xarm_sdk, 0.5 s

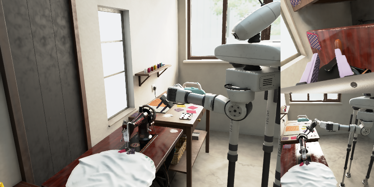R 322 -732 912, 47 -48 -74, -52 53 -67, 33. Camera 1022 838 1467, -32 -92 -24, -94 34 -5
arm.set_servo_cartesian([322.2, -731.6, 911.9, -137.8, 0.2, -135.6])
arm.set_gripper_position(254)

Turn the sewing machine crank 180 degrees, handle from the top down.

finish()
